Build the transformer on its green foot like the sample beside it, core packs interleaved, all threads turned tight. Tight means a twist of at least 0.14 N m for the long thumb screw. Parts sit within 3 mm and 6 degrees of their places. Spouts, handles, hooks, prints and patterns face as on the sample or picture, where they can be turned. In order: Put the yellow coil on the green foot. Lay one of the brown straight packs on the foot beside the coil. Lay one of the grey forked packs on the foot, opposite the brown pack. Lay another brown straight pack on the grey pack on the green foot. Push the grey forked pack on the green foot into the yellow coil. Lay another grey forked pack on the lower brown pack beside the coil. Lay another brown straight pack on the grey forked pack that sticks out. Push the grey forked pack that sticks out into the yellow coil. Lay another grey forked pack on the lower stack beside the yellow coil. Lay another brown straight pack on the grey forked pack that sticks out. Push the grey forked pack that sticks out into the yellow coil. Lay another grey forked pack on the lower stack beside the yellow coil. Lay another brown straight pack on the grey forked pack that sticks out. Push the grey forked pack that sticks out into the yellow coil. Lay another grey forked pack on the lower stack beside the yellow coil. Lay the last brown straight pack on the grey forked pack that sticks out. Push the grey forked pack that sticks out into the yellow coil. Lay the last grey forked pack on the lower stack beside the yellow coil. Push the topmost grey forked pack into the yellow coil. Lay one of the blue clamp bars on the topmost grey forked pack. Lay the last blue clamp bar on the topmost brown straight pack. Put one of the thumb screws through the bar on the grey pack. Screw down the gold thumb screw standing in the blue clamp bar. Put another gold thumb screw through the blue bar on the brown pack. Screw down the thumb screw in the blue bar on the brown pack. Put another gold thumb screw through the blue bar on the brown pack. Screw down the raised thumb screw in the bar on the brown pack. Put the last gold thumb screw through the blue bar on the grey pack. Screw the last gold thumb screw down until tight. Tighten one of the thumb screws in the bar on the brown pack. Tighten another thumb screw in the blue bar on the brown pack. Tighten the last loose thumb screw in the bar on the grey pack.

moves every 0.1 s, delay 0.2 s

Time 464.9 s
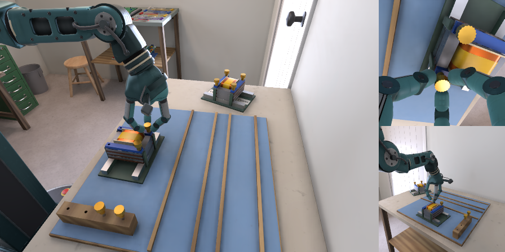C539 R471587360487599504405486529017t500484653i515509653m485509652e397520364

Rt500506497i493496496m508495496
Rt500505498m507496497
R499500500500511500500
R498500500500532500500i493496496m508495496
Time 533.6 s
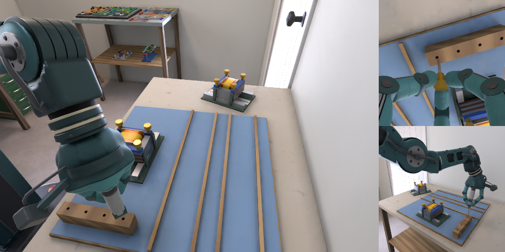C539 R466581305493599512445486582011t500485651i512507651m488507651e400518340

R499471500e500477500
R500474500e500477500
R500478500e501478500
R500479500e500478500
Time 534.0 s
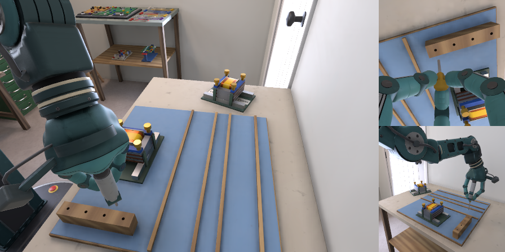C539 R465572305493599512445486582011t500485651i512507651m488507651e400509340

R500479500e500478500
R500479500e500478500
R500481500t500519489i476485482m524485482e501478500
R500487500i476485482m524485482e501481500
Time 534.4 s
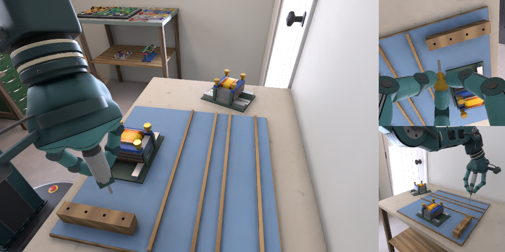C539 R466562305493599512445486582011t500485651i512507651m488507651e400500340

Ri476485482m524485482
Ri476485482m524484481
Ri476485482m525484481
Ri476485482m525484481
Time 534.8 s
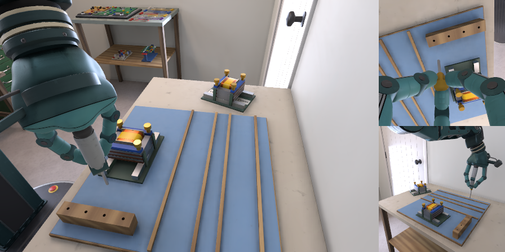C539 R465556305493599512445486582011t500485651i512507651m488507651e400493340

Ri476485482m525484481
R498500503i476485482m525484481
R496501510i476485482m525484481
R492505521499500500500i476485482m525484481
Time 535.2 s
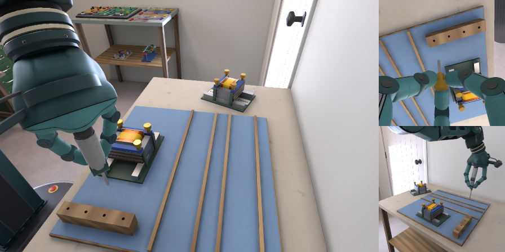C539 R466556305493599512445486582011t500485651i512507651m488507651e400493340

R487508534498501500500i476485482m525484481
R482511544i476485482m524484481
R480512549499502499500i476485482m524484481
R479514550499502499500i476485482m524484481
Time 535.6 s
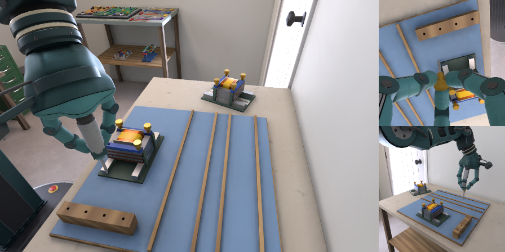C539 R462558312493599510445487583011t500485651i512507651m488507651e395501345

R479516549i476484481m525484481
R480518547499501500500i476484481m525484481
R482520545499502500500i476484481m525484481
R485520538i476484482m525483481
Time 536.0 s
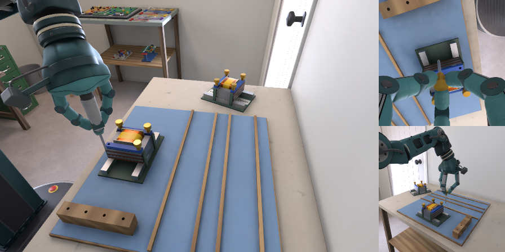C539 R454564333494599509447490584011t500485651i512507651m488507651e384514357

R490518526t500520489i476484482m525483481
R494513513500500500500i476484482m525483481
R498507504i476484482m525483481
Rt500519489i476484482m524483481
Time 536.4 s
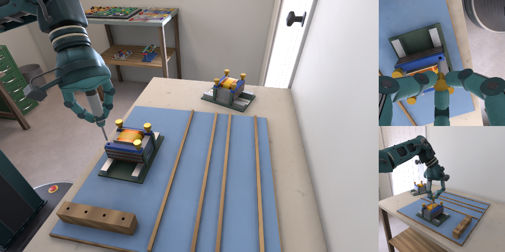C539 R448573349495600507448491585011t500485651i511507651m488507651e377520365

Ri476484482m524483481
Ri476484482m524483481
Ri476484482m524483481
Ri476484482m524483481
R500499500i476484482m524483481
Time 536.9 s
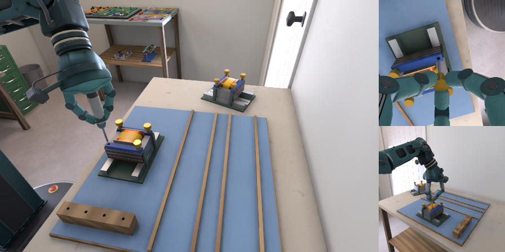C539 R448574349495600507448491585011t500485651i511507651m488507651e376521366

Ri476484482m524483481
Ri476484482m524483481
Ri476484482m524483481
Ri476484482m524483481
Ri476484482m524483481
R500502500i476484482m524483481
R500504500499500500500i476484482m524483481
R500505500i476484482m524483481
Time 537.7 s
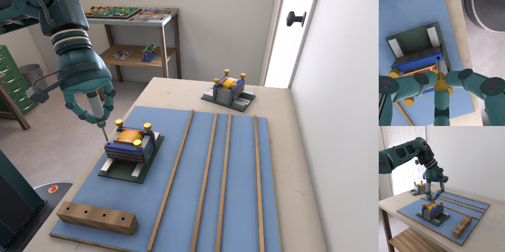C539 R448573349495600507448491585011t500485651i511507651m488507651e376521366

R500504501i476484482m524483481
R500504501i476484482m524483481
R500503500i476484482m524483481
R500503500i476484482m524482481
